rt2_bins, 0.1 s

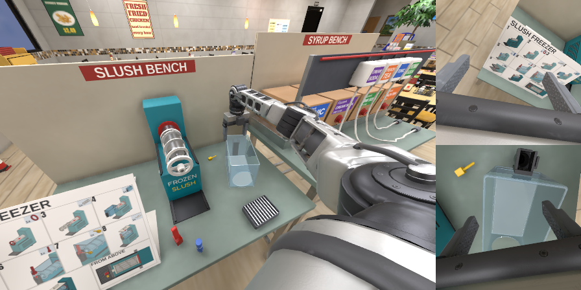R 526 -503 180, 0 0 -100, -26 -96 0, 96. L 327 392 444, 70 -14 -70, 0 -98 20, 110. Base. Head -39 37. Camera 107 -55 575, 62 -50 -60, -63 -78 0

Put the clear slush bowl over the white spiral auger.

0 125 136 140 128 128 116 32 128 128 128 128 128 128 0 128 128 128 128 128
